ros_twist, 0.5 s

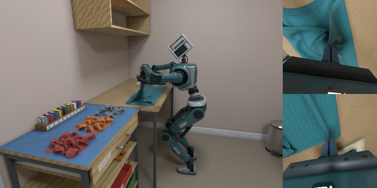R 455 -269 850, 39 -1 -92, 92 -1 39, 2. L 384 242 904, 18 0 -98, 81 -57 15, 2. Base. Camera -74 1737 1303, 28 -92 -27, -96 -29 -2

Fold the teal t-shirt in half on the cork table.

right_twist: {linear: {x: -0.034, y: -0.001, z: -0.040}, angular: {x: -0.01, y: -0.18, z: 0.00}}
right_gripper: {position: 0.001}
left_twist: {linear: {x: -0.069, y: -0.001, z: -0.101}, angular: {x: 0.09, y: 0.01, z: -0.45}}
left_gripper: {position: 0.000}
cmd_vel: {linear: {x: 0.000, y: 0.000}, angular: {z: 0.000}}
